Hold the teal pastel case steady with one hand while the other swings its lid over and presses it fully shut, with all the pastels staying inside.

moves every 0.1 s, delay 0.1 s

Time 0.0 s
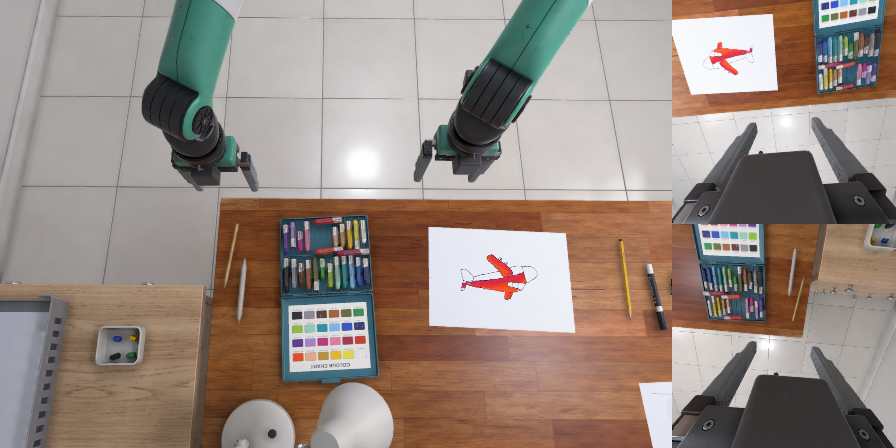C574 R462679317500600500400500501080e483575355 L553679321500600500400500501080e578575357

hold
R496499492497500502500 L495499493497500502500e498496497
R489499480491500505500 L487498482492500506500
R482496468485500508500e505512510 L479496470487500509500e505510508
R478493461482500510500 L475493463483500512500
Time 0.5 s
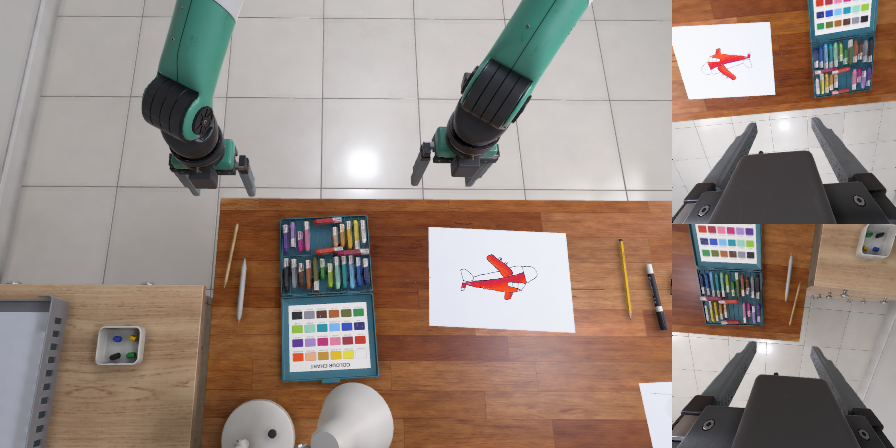C574 R460679313497600494400497501080e483576355 L551679318496600495400496501080e577574356

R478487460480500511500 L474488462481500513500
R480481461479500511492 L475481464480500514500
R497482467481498508500 L489481469483498511500
R523489473485494503488 L510488475489495506497
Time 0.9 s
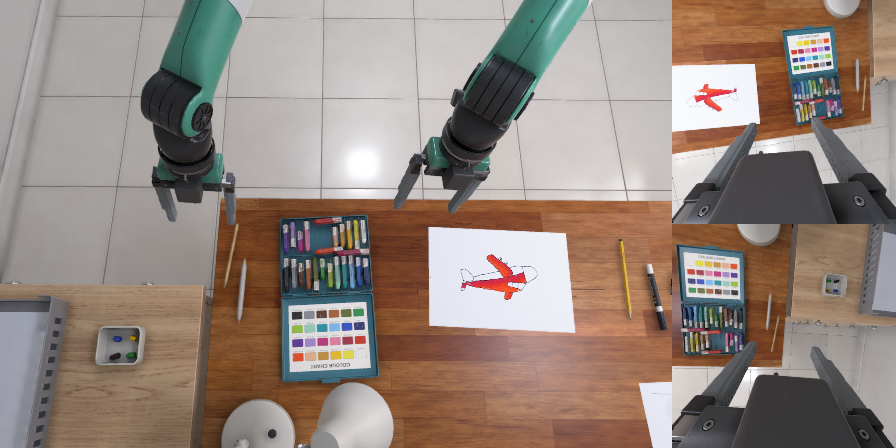C574 R453675300485595472401485503080e486582361 L542675305482595474402482503080e581582362

R548496476490490499500 L530497478494493502500
R563500477493487497496 L541502479497491500496
R568501479495486497500 L545504481497491500500
R570501482496485497497 L546504483498490499497
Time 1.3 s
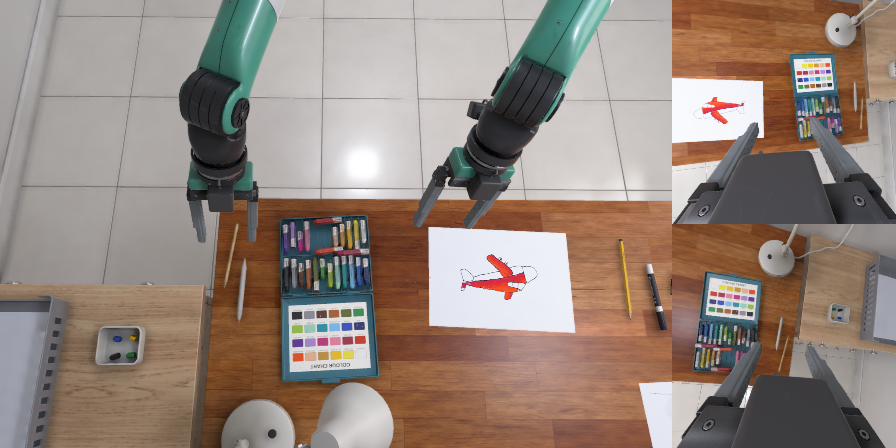C574 R468673292489591460401485494064e494588366 L551673298481592466402479497075e588587366

R571500485496484497500 L547504486498490499500
R572500489496484496497 L547504488498490499500
R572499493497484496500 L548504490497491498500
R573499496497484496497 L548504492497491498494
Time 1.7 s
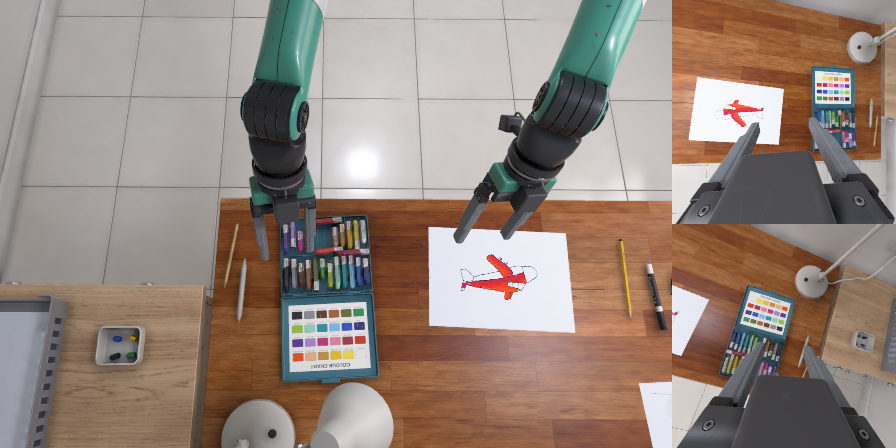C574 R491673287499589455404488477058e502591368 L567674293486591462403479486072e594589366

R572499500498483497500 L548504495497492498500
R573499503498483497497 L549504498496492498495
R572499507498483497500 L549504503496492497500
R572498511498484496497 L548504507496492497493
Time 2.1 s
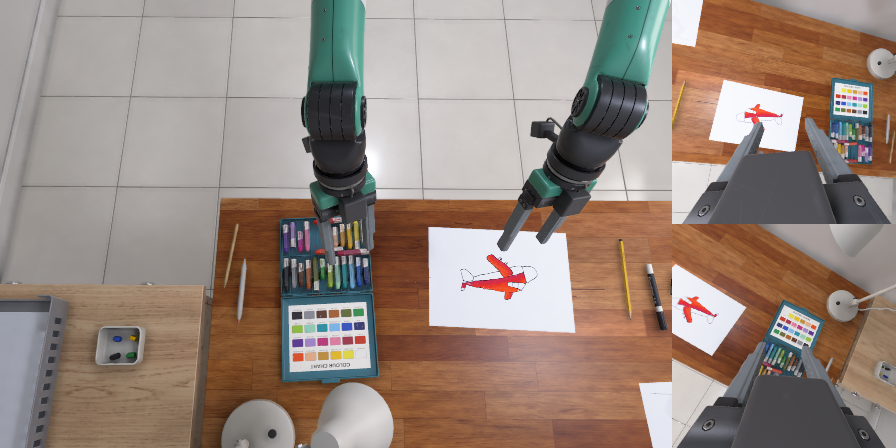C574 R516672286511588454409490459052e509592370 L583676291492590457404481478061e601592370

R571498515498484496500 L546504512495494496500
R570498519498484496496 L545503517495495495492
R569498522498483496500 L542501523494497494500
R568498525499483495497 L539499527494498494492
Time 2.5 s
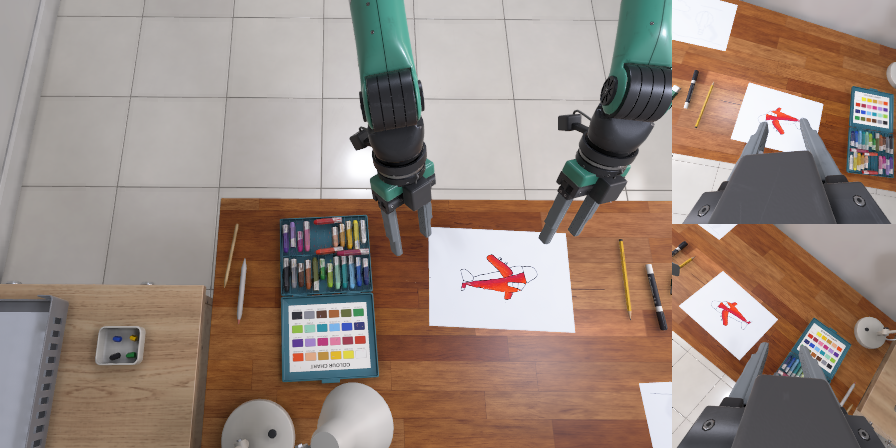C574 R537672290521586455417492445045e515594374 L597677294498588453405483472046e606596378

R566497529499483495500 L536496531493499493500
R565497532499483495496 L534494533493499493493
R562497537499483496500 L533491533494498492500
R561497540499483496497 L533489533494497493494
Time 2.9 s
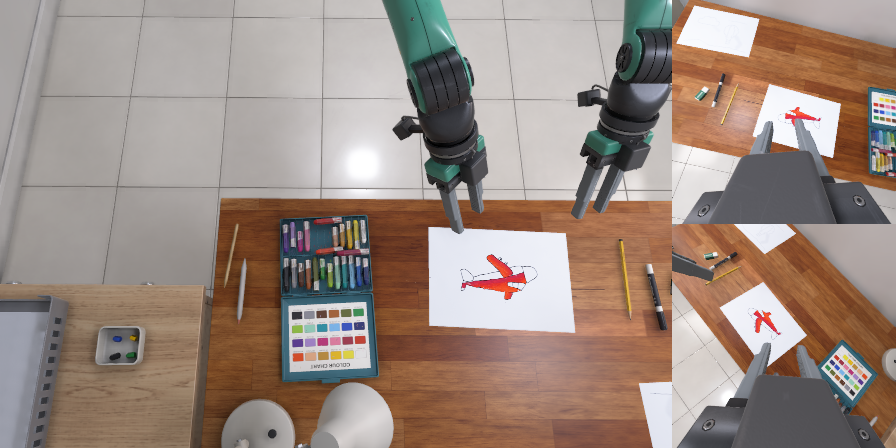C574 R559671299534584459429494430038e520595378 L610676304505584446405488472031e609600393

R558495543499484495500 L534487532495496493500
R556496546500484495496 L534486532495495493495
R553495549500483495500 L534485532496494493500
R551495552500483495497 L533484532496493494496
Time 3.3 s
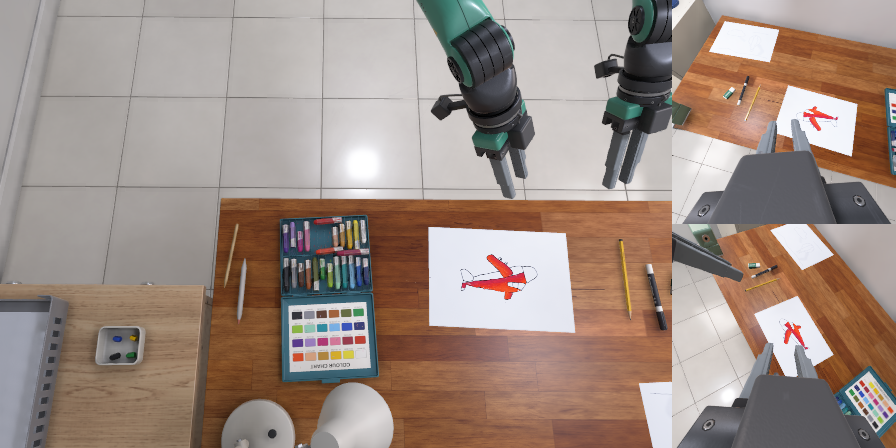C574 R582670315546582466445497417031e522597384 L622671316515580441405494468020e610601408

R545495552500484495500 L531484531497493494500
R539495548501486495500 L527485528497494495500
R527496535501489497500 L520488520498495496500
R515497520
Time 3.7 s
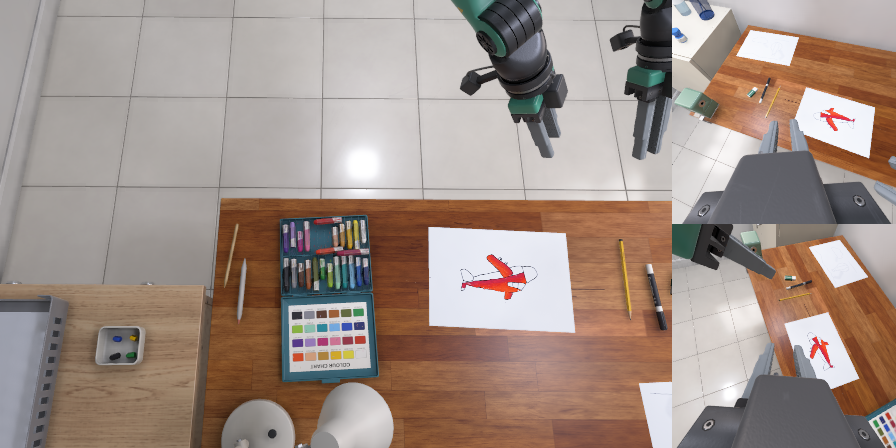C574 R597668332556579475460499408028e524598389 L632666327524576440408499461016e607599419

R505499508500497499500
hold
L500500500
hold
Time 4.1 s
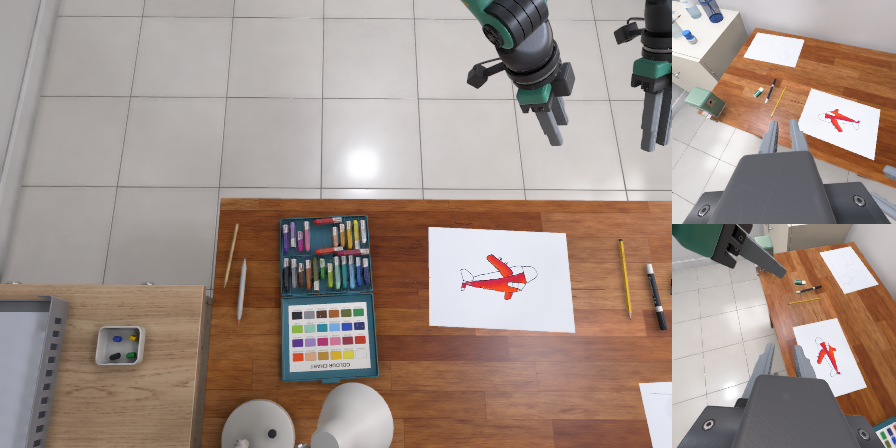C574 R599668336557579478464500407028e524598391 L634665328526575440409500459016e606599422

B500499500
B501494497
B504485492
B507474485
B509464479
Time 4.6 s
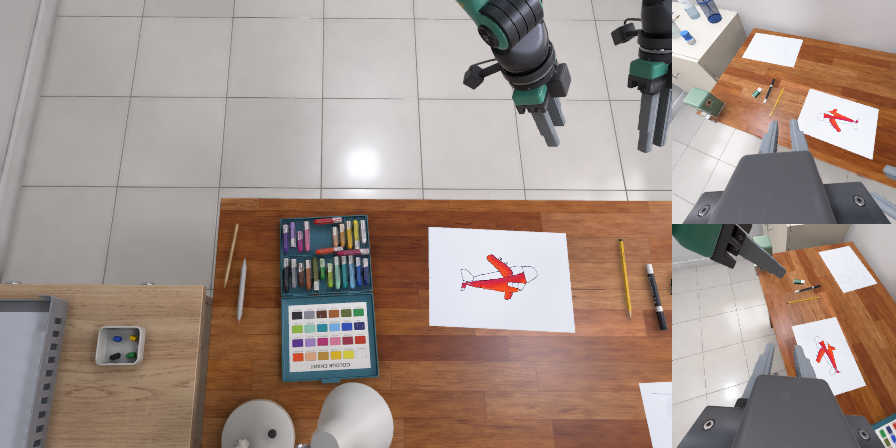C574 R596668335557579477463500407028e521598390 L632665327526576440408500460016e604599421

B510454474
B512446470
B514439467
B515435464
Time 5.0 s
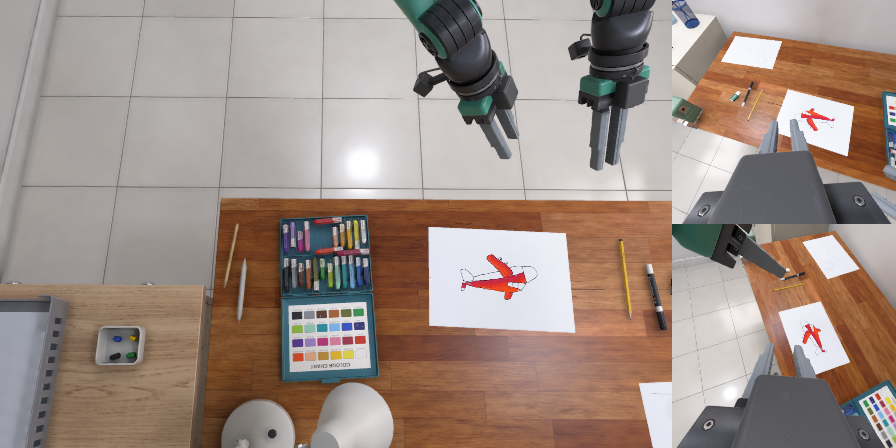C574 R574668329556579473457500410028e503598389 L609665319522576438406500467016e588599414

B515431461
B515429460
B516428460
B515430461
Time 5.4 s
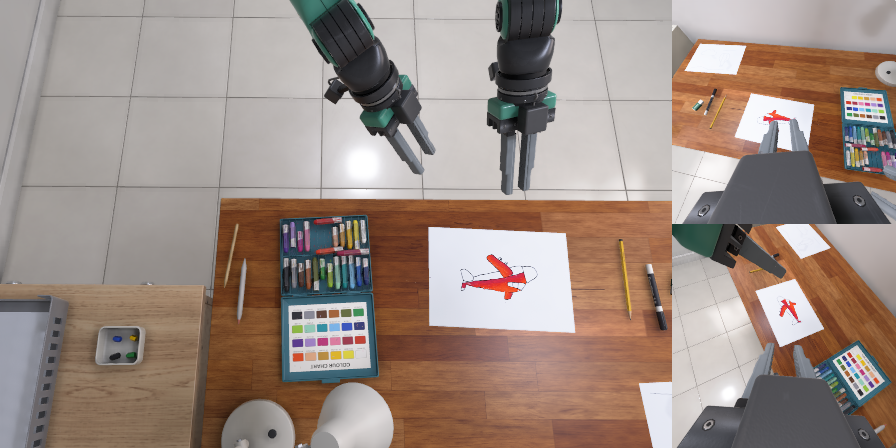C574 R538668322552579468448500415028e474598390 L571665309515576436403500477016e561599406

B515433462
B514438465
B513444469
B511452473
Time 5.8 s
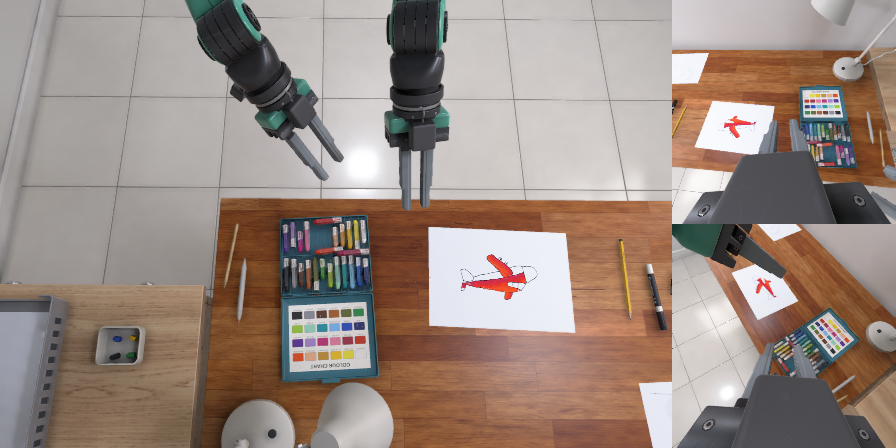C574 R502668320549579462439500421028e445598394 L533665302508576435401500487016e534599400

B509460478
B507470483
B504481489
B502492495
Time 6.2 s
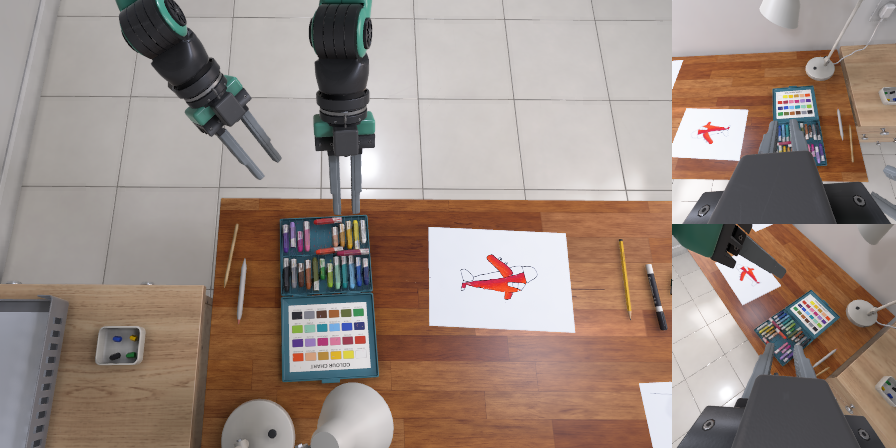C574 R479668320546579459434500425028e428598398 L509665301504576435400500494016e516599399

hold
hold
hold
hold
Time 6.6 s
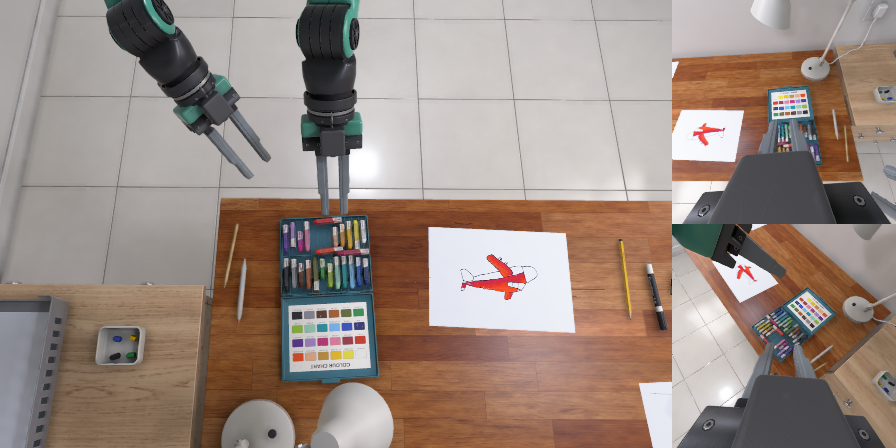C574 R477668320546579459433500426028e426598398 L507665301503575434400500495016e514599398

hold
R500502500 L500502500
R500506500e500506500 L500506500e500506500
R500512500e500513500 L500512500e500513500
R500519500e500520501 L500519500e500520500
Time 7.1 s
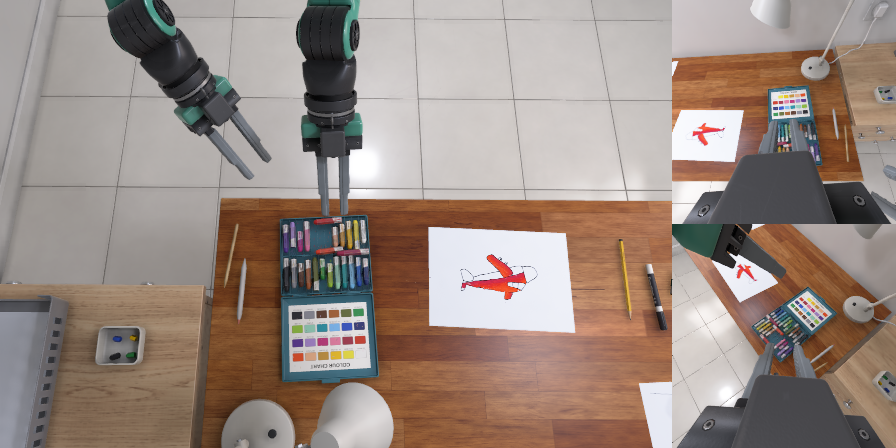C574 R477669320546579459433500426028e426598398 L507666301503575434400500495016e514599398

R500524500e500524500 L500524500e500524500
R500529500e500526499 L500529500e500526499
R500532500e501526498 L500532500e500527498
R500531500e501526499 L500531500e500527499
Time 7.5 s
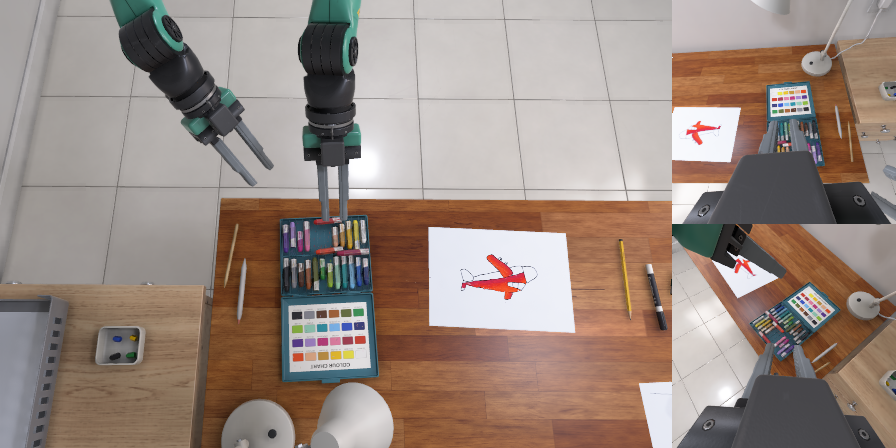C574 R477677320546579459433500426028e426606398 L507674301503576435400500495016e514606398

R500528500e500526499 L500528500e500527500
R500526500e500527500 L500526500e500527500
R500527500e500527500 L500526500e500527500
R500528500e500527500 L500527500e500527500
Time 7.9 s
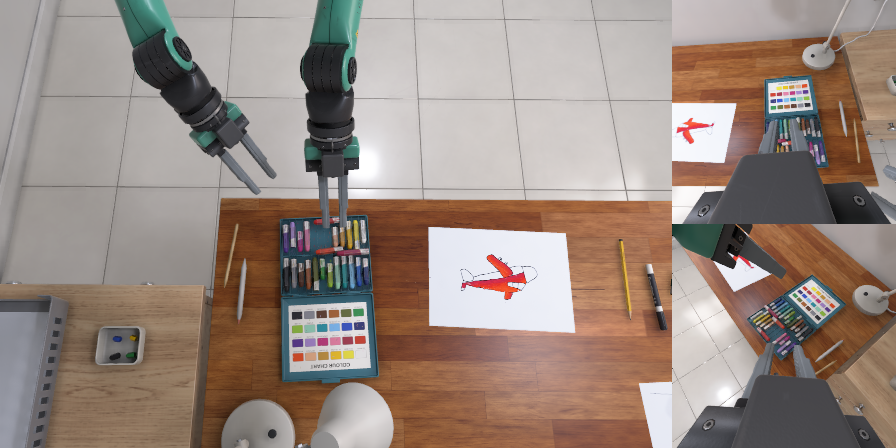C574 R477687320546579459433500426028e426614398 L507684301503575434400500495016e514615398

R500528500e500527500 L500528500e500527500
R500526500e500527500 L500527500e500527500
R500527500e500527500 L500527500e500527500
R500526500e500527500 L500526500e500527500
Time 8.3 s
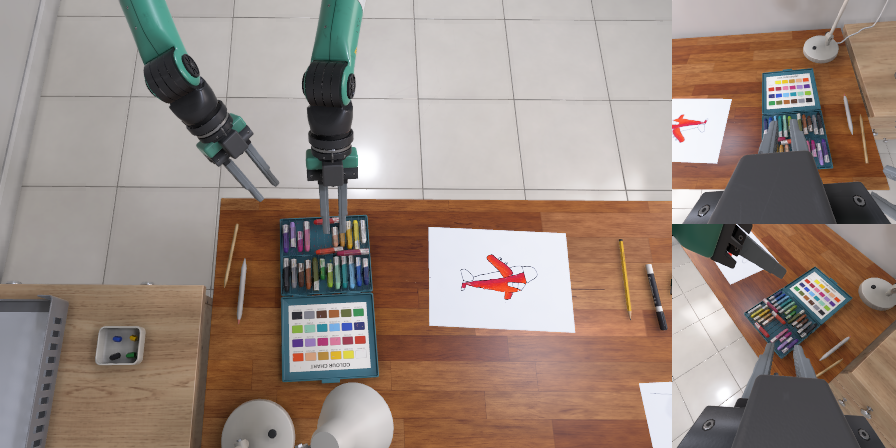C574 R477695320546579459433500426028e426624398 L507692301503575434400500495016e514624398

R500527500e500527500 L500527500e500527500
R500525500e500527501 L500526500e500527501
R500526500e500527501 L500526500e500527500
R500527500e500527500 L500526500e500527500
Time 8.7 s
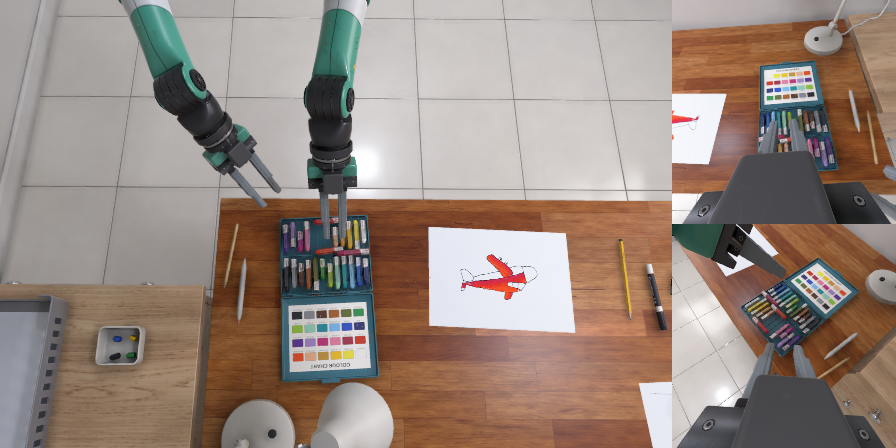C574 R477705320546579459433500426028e426633398 L507702301503575434400500495016e514633398

R500528500e500527500 L500528500e500527500
R500527500e500527500 L500527500e500527500
R500527500e500527500 L500527500e500527500
R500527500e500527500 L500527500e500527500
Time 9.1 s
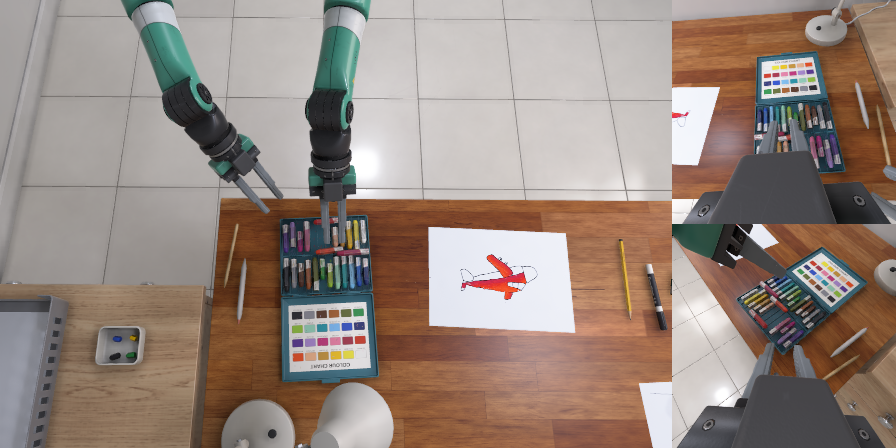C574 R477714320546579459433500426028e426642398 L507711301503575434400500495016e514642398

R500527500e500527500 L500527501e500527500
R500526500e500527500 L500527500e500527500
R500524500e499527501 L500524500e500527501
R500521500e499528503 L500520500e500526502
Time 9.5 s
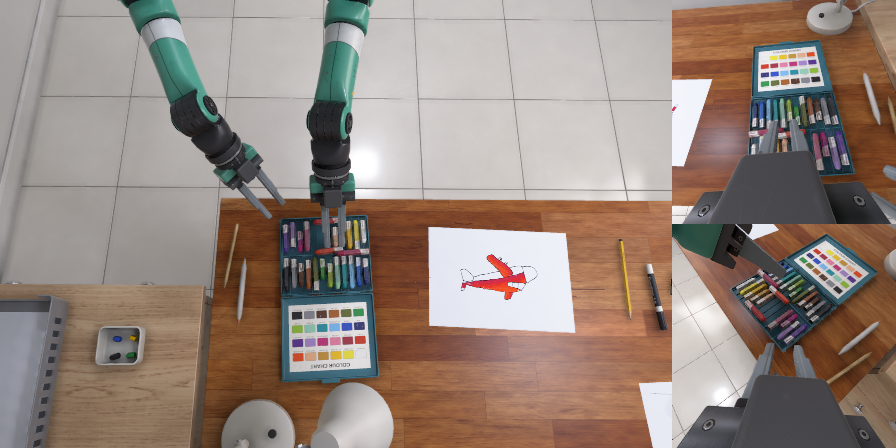C574 R477722320546579459433500426028e426651398 L507719301503575434400500495016e514651398

R500515500e499522502 L500515500e500521502
R500509500
hold
hold
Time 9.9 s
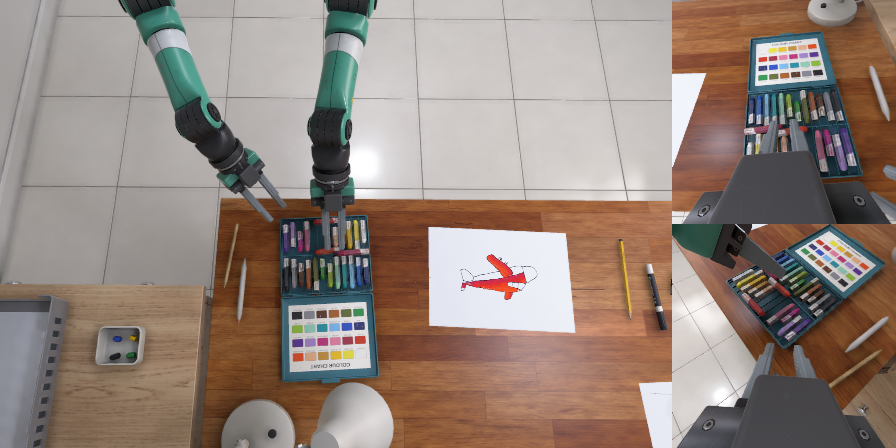C574 R477728320546579459433500426028e426659398 L507725301503576435400500495016e514659398

hold
hold
R501503498501500501500 L497503499501500500500
R503506496502500502500 L494505499502500500500
R506511493504500504500 L489509497504500500500
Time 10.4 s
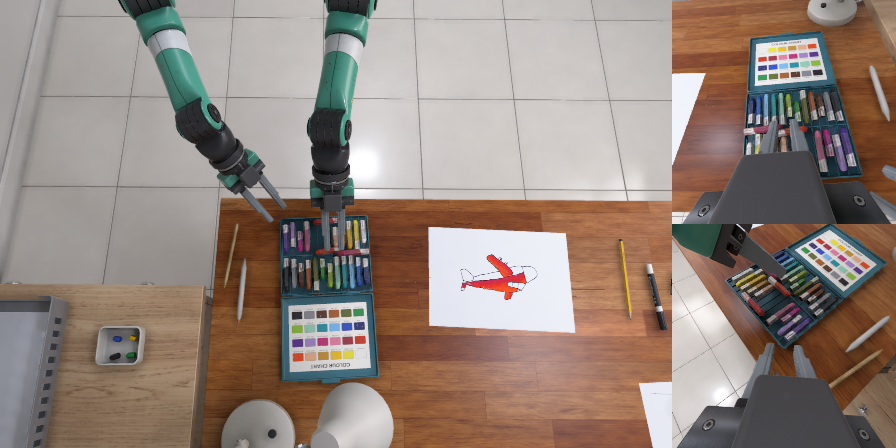C574 R477728320545579459433500426028e426658398 L506725301503576435400500495016e514659398

R508514491505500505500 L486512497505500500500
R506515492504500505500 L488513496505500500500
R504513495 L492513497504500501500
R501511499501500502500 L497511498504500501500
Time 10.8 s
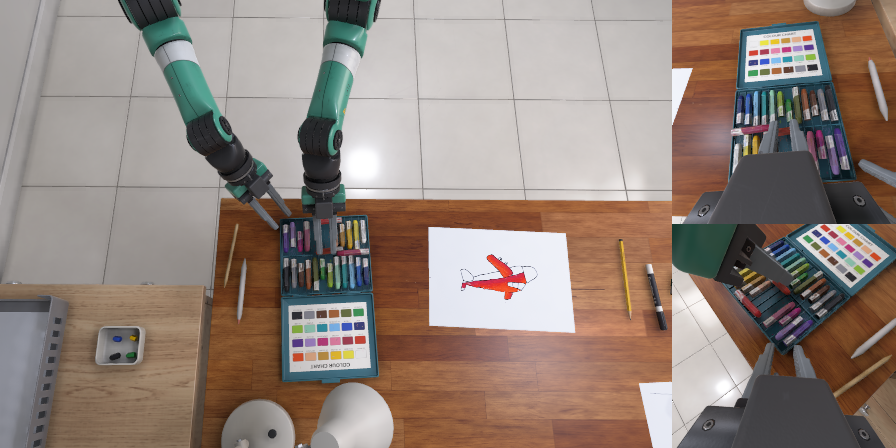C574 R479733317541583463433500426028e430656391 L503729299504579439400500494016e515660394

R500509500 L499509500
hold
L500503500501500500500
hold
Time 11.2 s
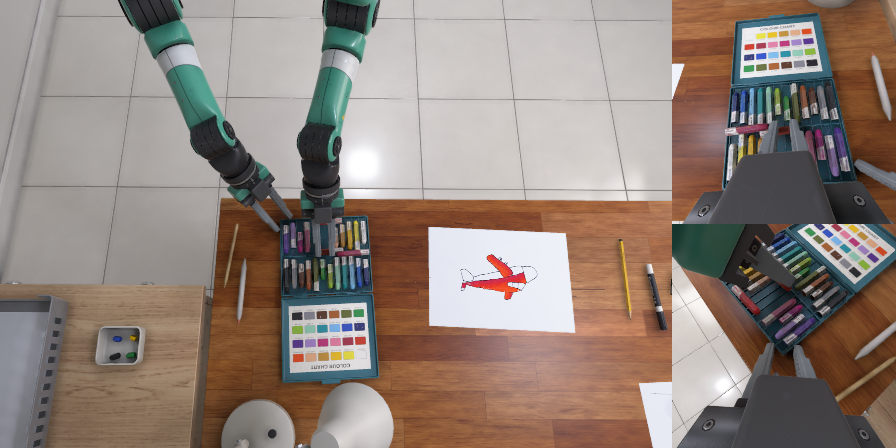C574 R479735317541584463433500426028e431654388 L502731299503580441400500494016e514660391

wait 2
R500503501500500500497 L499502500
R500502501500500500496 L497501499
L494501499
L491501500
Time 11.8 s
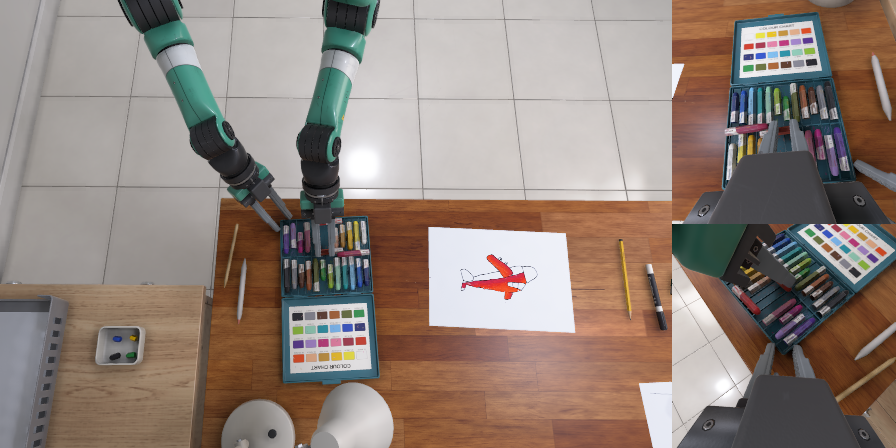C574 R479735317541583463433500426026e431655389 L502731299503581441400500494016e514660391

L490501501
L490500501
L493499501
L497496500499501500500
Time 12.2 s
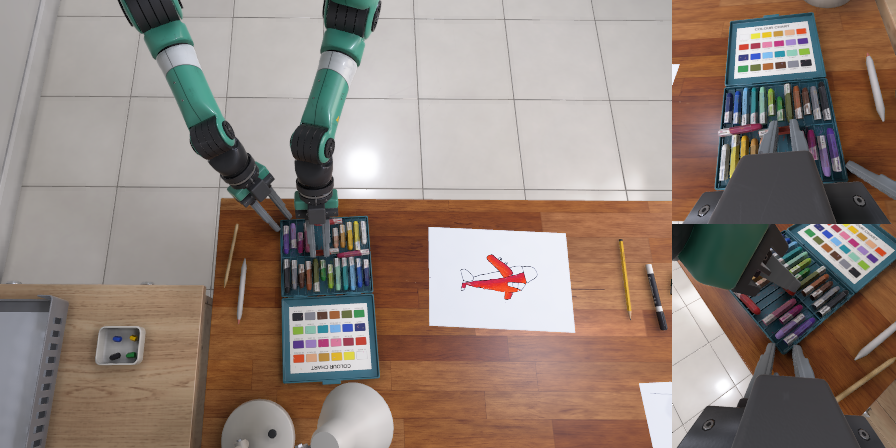C574 R479735317541583463433500426025e431655389 L499731299503581441400500494016e514661390

L506493498498500500500
L516492496497500500500
L530494493
L540498491499500500500
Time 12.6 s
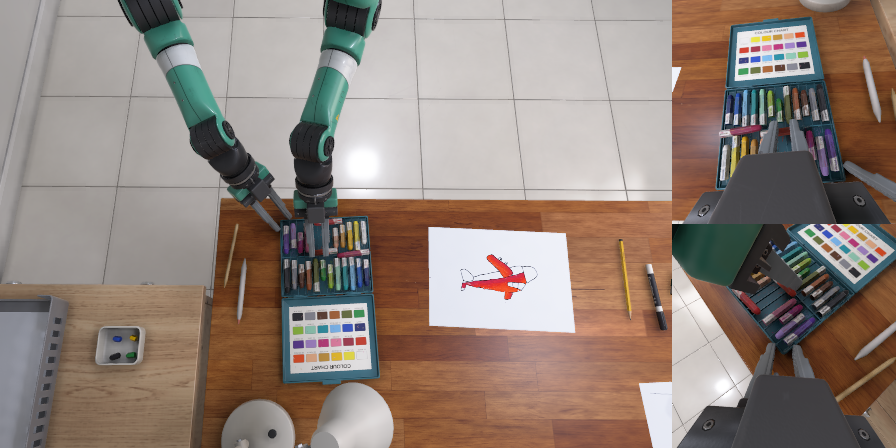C574 R479735317541583463433500426025e431655389 L500729298503580440400500495016e514660391

L542501490501500500500
L538504491503500500500
L525507494505500500500
L514509498506500500500
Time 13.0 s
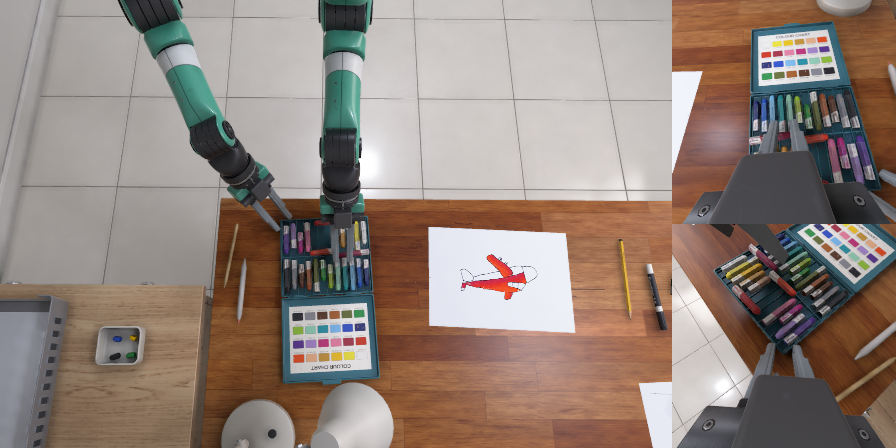C574 R479735317541583463433500426025e431655389 L513729295502580440400499495016e511661390

L505508502505500500500
L502506507
L500502509502500499500
L500501510
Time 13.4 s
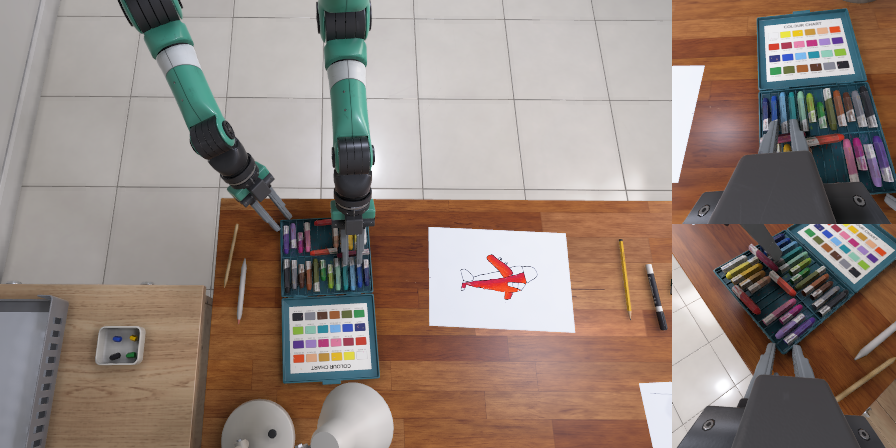C574 R479735317541583463433500426025e431655389 L516732295502583445400499495016e511661387

L500500508
L500501507
hold
hold
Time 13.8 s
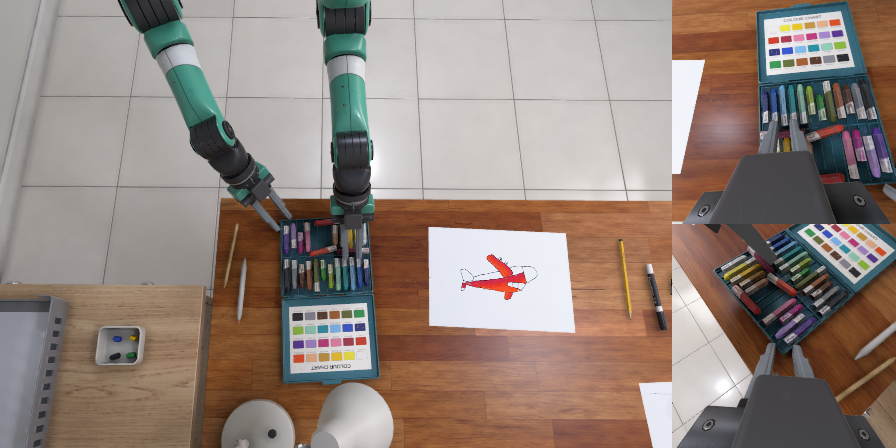C574 R479735317541583463433500426025e431655389 L516732298503584446400500495016e511661389

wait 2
L500498498499500500500
L501497495498500500500
L503495486497500500500
L505494477497500500500
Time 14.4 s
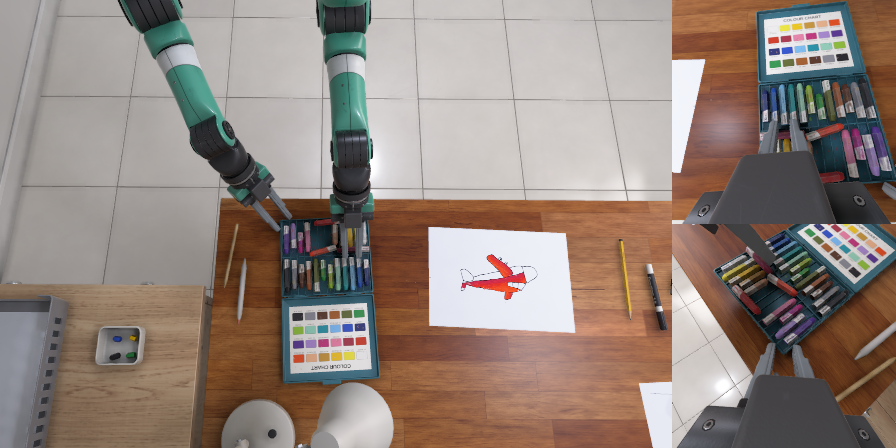C574 R479735317541583463433500426025e431655389 L516732298503584445400500495016e511661390

L509495462497500500500
L513497452
L517499443498500500500
L518500441
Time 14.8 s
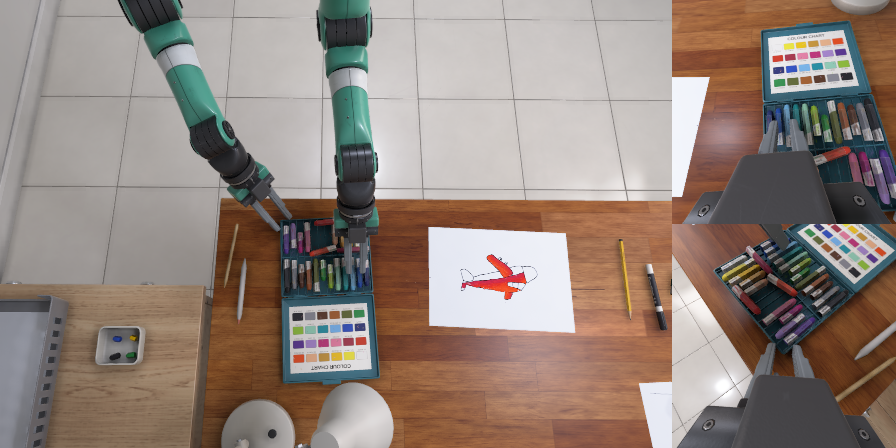C574 R479735317541583463433500426025e431655389 L518730288503582442400500495016e511661381

L518500441498500500500
L517500443
L516501450
L513503458499499500500
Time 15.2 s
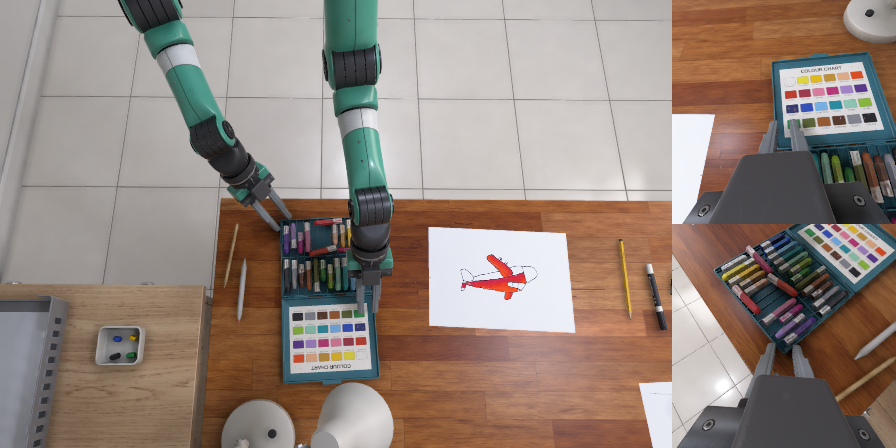C574 R479735317541583463433500426025e431655389 L524730268502581441400499495016e514658361

L509506470
L505509481
L502510489
L501509494
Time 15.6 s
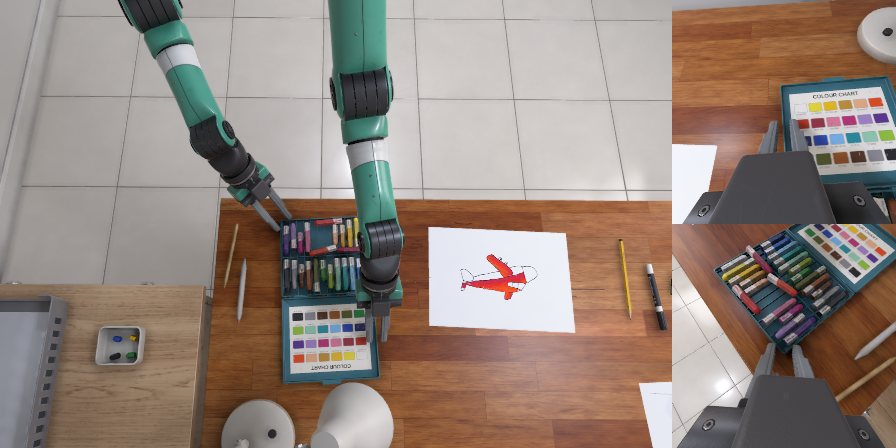C574 R479735317541583463433500426025e431655389 L528732256503580440400499494016e517652345

hold
hold
hold
hold
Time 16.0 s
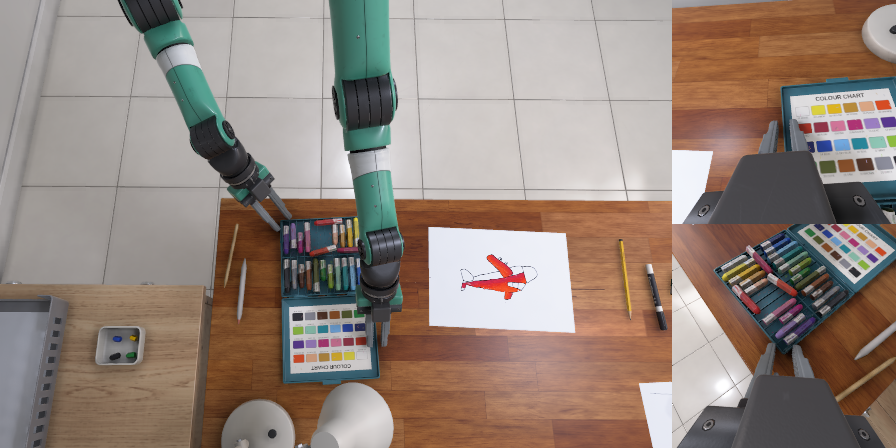C574 R479735317541583463433500426025e431655389 L528734254503580440400499494016e518650340

L500500500500500500497
L500500500500500500496
hold
L500500500500500500497
hold
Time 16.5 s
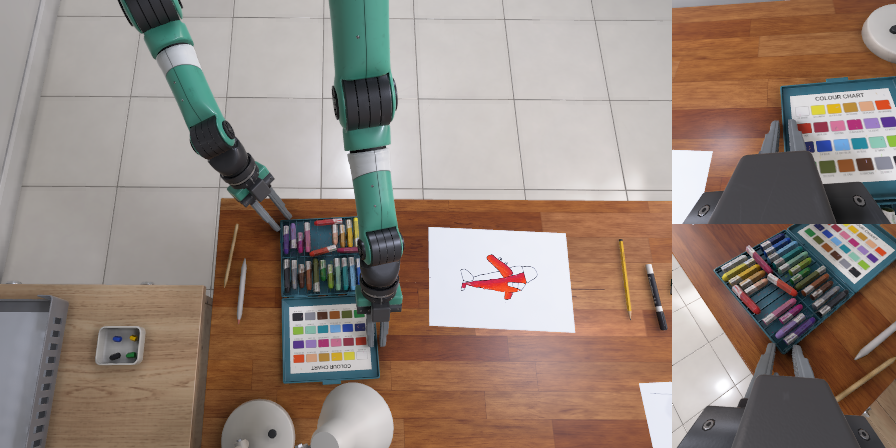C574 R479735317541583463433500426025e431655389 L528734254503580440400499494012e518650340

L500500500500500500497
hold
hold
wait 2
L501496501499500500496
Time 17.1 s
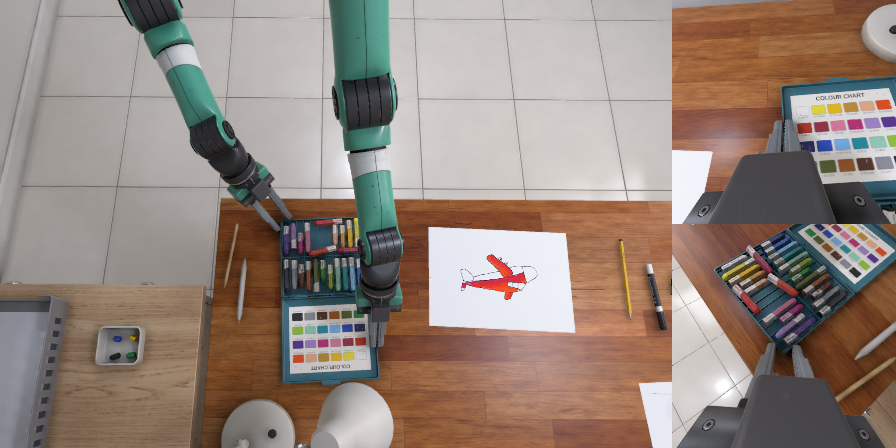C574 R479735317541583463433500426025e431655389 L528734254503580440400499494003e518650340

L500490502498500500500
L500480504496500500500
L500472507495500500509
L499468512494500500500
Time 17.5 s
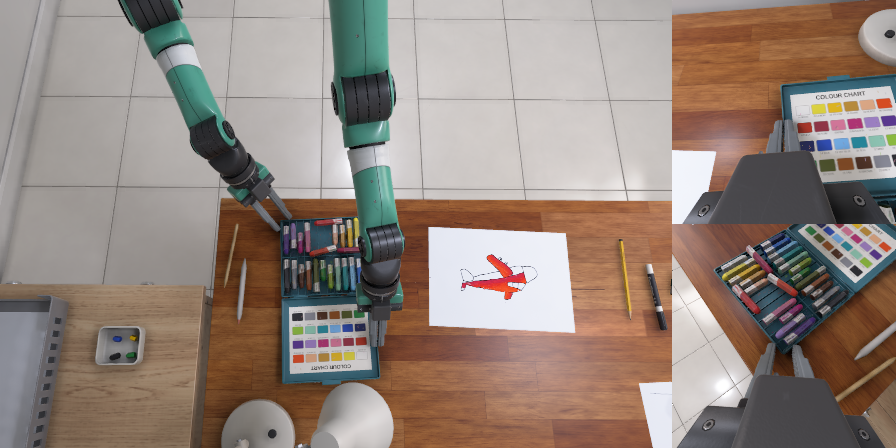C574 R479735317541583463433500426025e431655389 L528731254503579438400500495002e517652345

L499467516494500500500
L499469520494499499509
L499472524494499500500
L499475527494500500500
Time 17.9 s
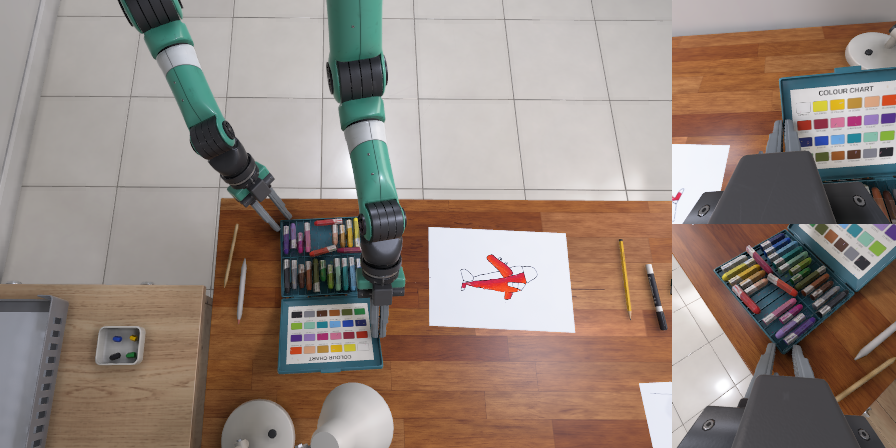C574 R479735317541583463433500426025e431655389 L528721259503574433400500495003e515658358

L498478530494500500500
L498482532494500500500
L498486534494500500500
L498491535495500500500
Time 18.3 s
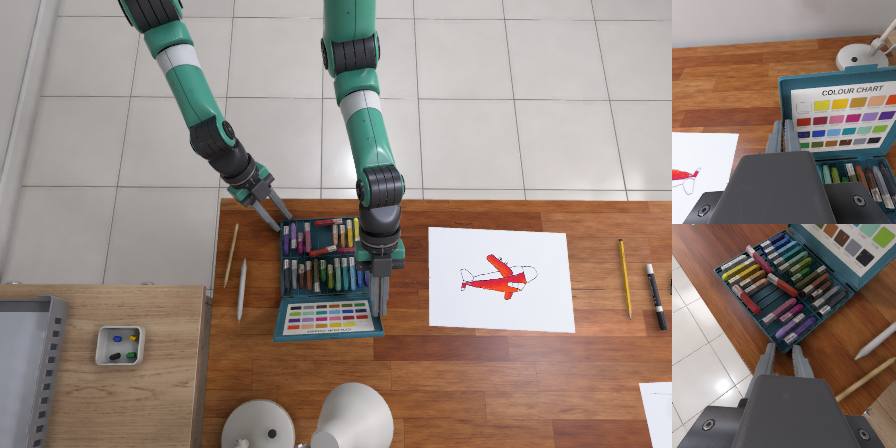C574 R479735317541583463433500426025e431655388 L527713268504569428400500494003e513661372

L499495535495500499497
L499499535495500499500
L498504535495500500500
L498508533495500500500
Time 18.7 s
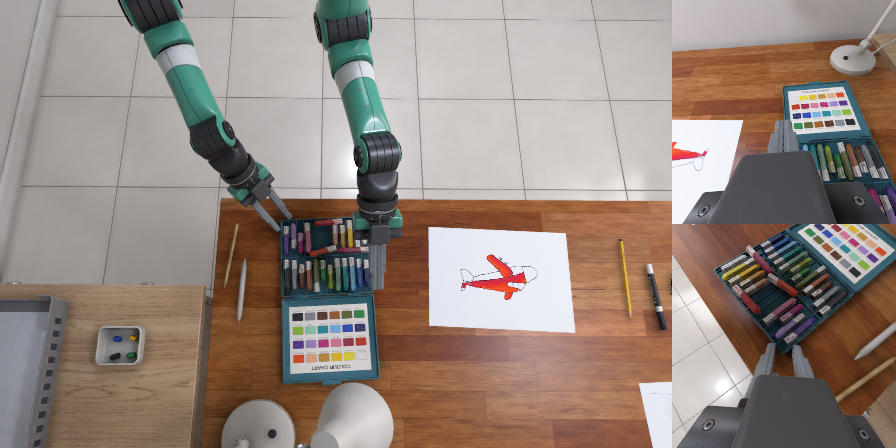C574 R479735317541583463433500426025e431655388 L527710280504565424400500495000e510661386

L499507524
hold
hold
hold
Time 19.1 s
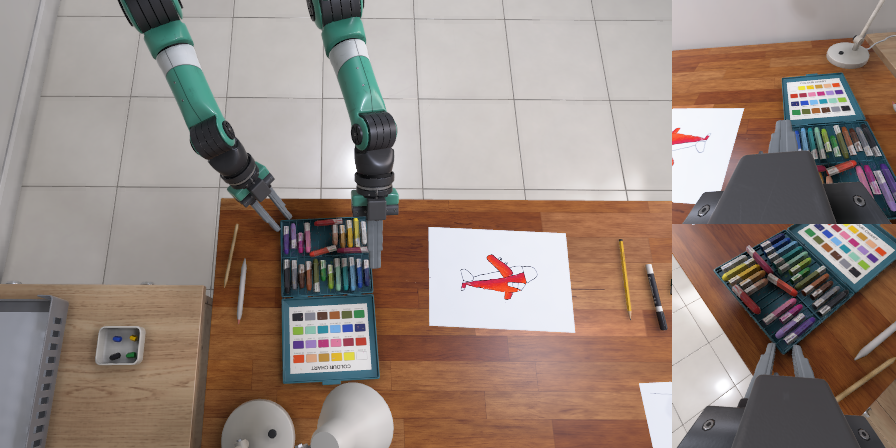C574 R479735317541583463433500426025e431655388 L526712289504562421400500495000e507660395

R500500500500500500500
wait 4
R500500500500500500503 L500500499500500500510
R500498500 L500503494501500500506
R500497500501500500500 L501507486503500500508
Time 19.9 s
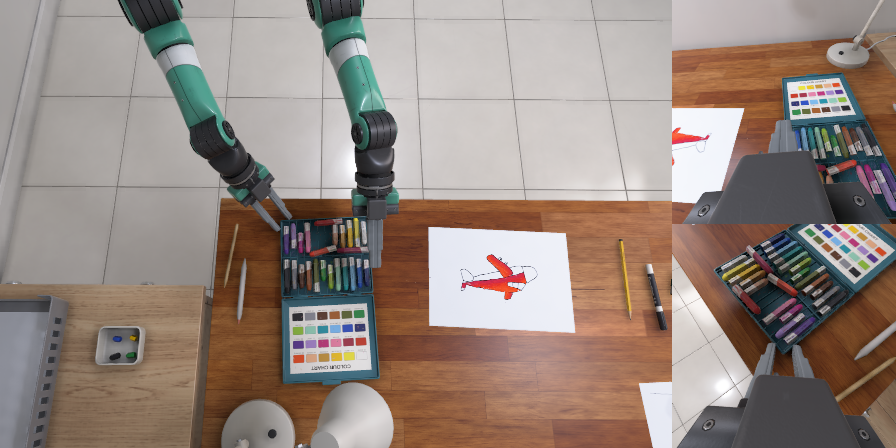C574 R479735317541583463433500426027e431655389 L526712289504562421400500495000e507660395

R502497498 L502515472506500500500
R503499496 L503520461509500500508
R503502496 L503524452511500501500
R501505498500500501500 L503526450511500501503
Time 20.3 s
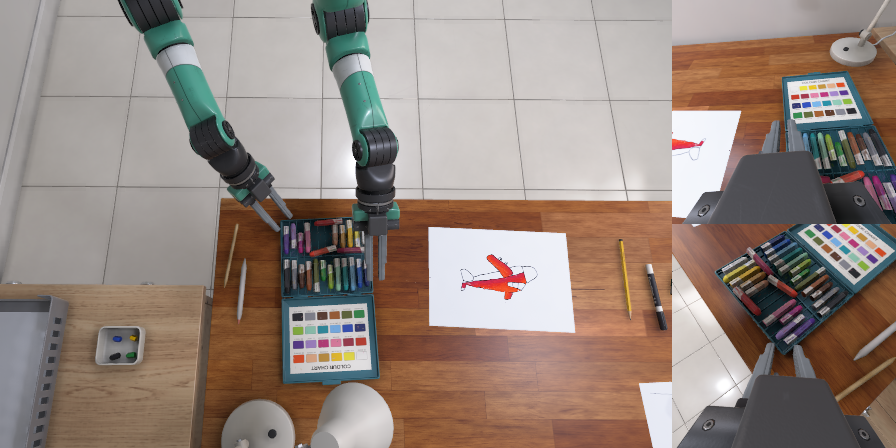C574 R480734316541584463433500426027e431654388 L527717282504566425400500495010e510661386

R500505500 L502527450511500501500
L502526452511500500500
L502523458510500500500
L502521466508500500500
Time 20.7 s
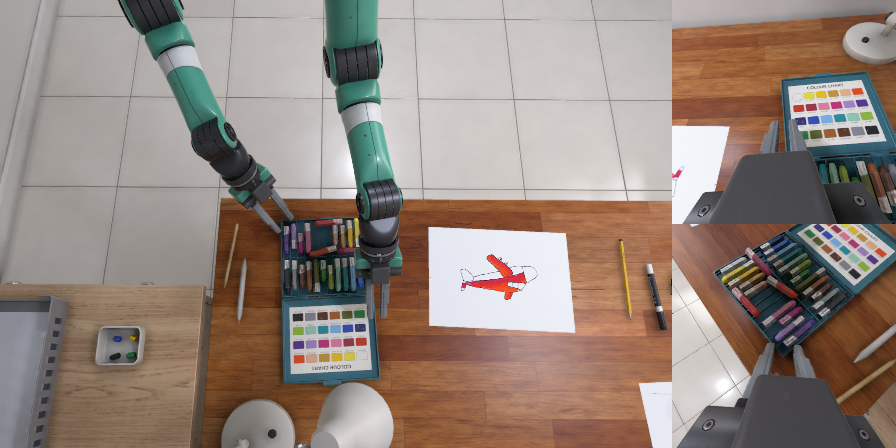C574 R480734316541584463433500426028e432654387 L527724267503574432400500495013e515659362

L502518477505500500500
L501516486503500500503
L500513492
L500510496
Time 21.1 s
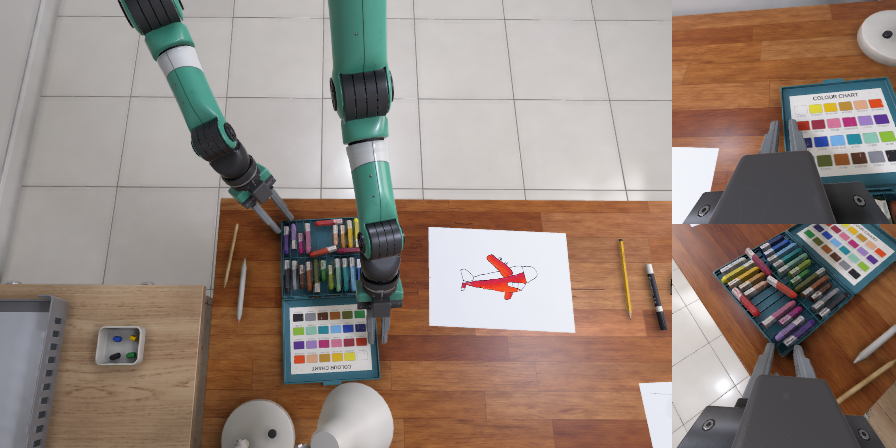C574 R480735316541583463433500426028e432654387 L528732255503579439400500495014e517652345

L500506498
hold
L500501500
hold
